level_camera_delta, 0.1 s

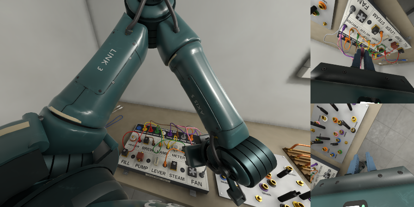R 381 353 9, 23 97 12, 44 1 -90, 22. L 129 342 207, -6 83 56, -99 3 -15, 11. Base. Head 40 34. Camera 540, 0 56 83, 100 0 0

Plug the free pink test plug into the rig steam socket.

R500500501 L496550496500502502489 B500500500
